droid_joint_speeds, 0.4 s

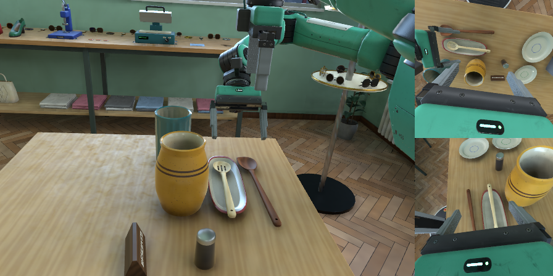R joints 98 49 -104 111 -55 44 -48, 533 -76 149, -4 73 -69, 100 5 0, 110. L joints 111 23 -85 96 111 -100 76, 531 37 325, 0 0 -100, 0 100 0, 110. Torso joints 623. Camera 638 636 474, -4 -90 -43, -100 1 6

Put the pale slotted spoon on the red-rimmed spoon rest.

done
